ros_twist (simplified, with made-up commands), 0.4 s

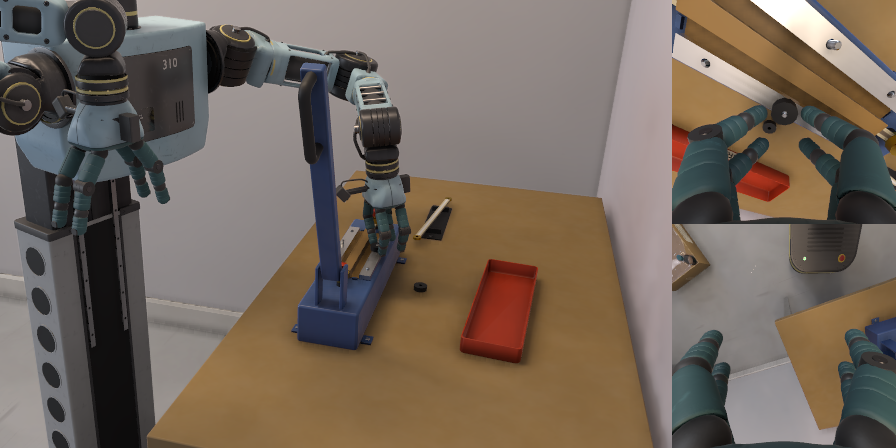R 329 -261 305, 0 0 -100, 0 100 0, 112, tips 19 -66 131, 19 66 131, -19 66 131, -19 -66 131. L 427 268 98, 7 10 -99, -78 62 0, 31, tips 19 23 131, 19 -23 131, -19 -24 131, -19 24 131. Base. Camera 1034 -813 640, -51 77 -38, 82 57 3

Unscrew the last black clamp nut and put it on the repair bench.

right_twist: {linear: {x: 0.000, y: 0.000, z: 0.000}, angular: {x: 0.00, y: 0.00, z: 0.00}}
right_gripper: {position: 0.112}
right_thumb: {thumb_x: 0.000, thumb_y: 0.000, thumb_z: 0.000}
right_index: {index_x: 0.000, index_y: 0.000, index_z: 0.000}
right_middle: {middle_x: 0.000, middle_y: 0.000, middle_z: 0.000}
right_ring: {ring_x: 0.000, ring_y: 0.000, ring_z: 0.000}
left_twist: {linear: {x: 0.000, y: 0.000, z: 0.000}, angular: {x: -0.01, y: -0.01, z: -0.01}}
left_gripper: {position: 0.023}
left_thumb: {thumb_x: 0.000, thumb_y: -0.014, thumb_z: 0.000}
left_index: {index_x: 0.000, index_y: 0.017, index_z: 0.000}
left_middle: {middle_x: 0.000, middle_y: 0.013, middle_z: 0.000}
left_ring: {ring_x: 0.000, ring_y: -0.011, ring_z: 0.000}
cmd_vel: {linear: {x: 0.000, y: 0.000}, angular: {z: 0.000}}
